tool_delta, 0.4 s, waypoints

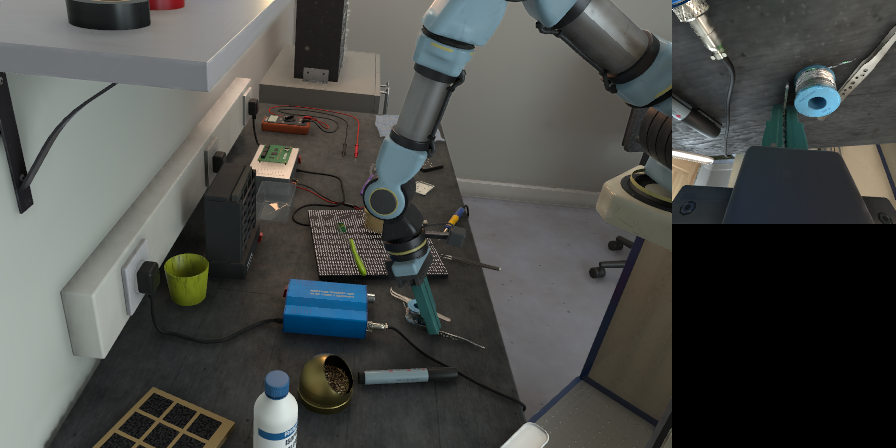R 210 598 725, 40 90 -17, 39 0 92, 2. Camera 616, 4 50 87, 100 -8 0

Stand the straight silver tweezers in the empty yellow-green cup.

R495499486500500500498
